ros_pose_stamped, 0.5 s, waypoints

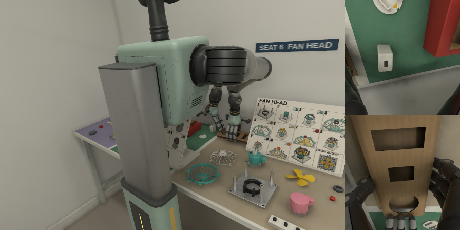R 581 -11 21, 2 0 -100, -100 -4 -2, 84, tips 0 -53 145, 23 49 146, 0 49 146, -23 48 147. L 593 185 54, 1 29 -96, 7 96 29, 126, tips 0 102 125, 23 -101 129, 0 -100 132, -23 -103 128. Base. Camera -481 -543 655, 66 65 -37, 66 -74 -12
right_pose: {position: {x: 0.5805, y: -0.0112, z: 0.0208}, orientation: {x: -0.722, y: 0.692, z: -0.007, w: 0.010}}
right_gripper: {position: 0.0838}
right_thumb: {thumb_x: 0.0000, thumb_y: -0.0527, thumb_z: 0.1452}
right_index: {index_x: 0.0230, index_y: 0.0491, index_z: 0.1463}
right_middle: {middle_x: 0.0000, middle_y: 0.0487, middle_z: 0.1465}
right_ring: {ring_x: -0.0230, ring_y: 0.0484, ring_z: 0.1466}
left_pose: {position: {x: 0.5932, y: 0.1848, z: 0.0541}, orientation: {x: 0.033, y: 0.989, z: 0.145, w: 0.001}}
left_gripper: {position: 0.1261}
left_thumb: {thumb_x: 0.0000, thumb_y: 0.1023, thumb_z: 0.1249}
left_index: {index_x: 0.0230, index_y: -0.1013, index_z: 0.1292}
left_middle: {middle_x: 0.0000, middle_y: -0.0999, middle_z: 0.1316}
left_ring: {ring_x: -0.0230, ring_y: -0.1031, ring_z: 0.1284}
base: {forward: 0.0000, left: 0.0000, turn_left: 0.000}

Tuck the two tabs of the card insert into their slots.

right_pose: {position: {x: 0.5803, y: -0.0112, z: 0.0207}, orientation: {x: -0.722, y: 0.692, z: -0.007, w: 0.010}}
right_gripper: {position: 0.0715}
right_thumb: {thumb_x: 0.0000, thumb_y: -0.0522, thumb_z: 0.1450}
right_index: {index_x: 0.0230, index_y: 0.0466, index_z: 0.1463}
right_middle: {middle_x: 0.0000, middle_y: 0.0477, middle_z: 0.1464}
right_ring: {ring_x: -0.0230, ring_y: 0.0465, ring_z: 0.1466}
left_pose: {position: {x: 0.5931, y: 0.1847, z: 0.0540}, orientation: {x: 0.033, y: 0.989, z: 0.146, w: 0.001}}
left_thumb: {thumb_x: 0.0000, thumb_y: 0.1028, thumb_z: 0.1246}
left_index: {index_x: 0.0230, index_y: -0.1028, index_z: 0.1275}
left_middle: {middle_x: 0.0000, middle_y: -0.1032, middle_z: 0.1278}
left_ring: {ring_x: -0.0230, ring_y: -0.1025, ring_z: 0.1288}
base: {forward: 0.0001, left: 0.0000, turn_left: 0.000}
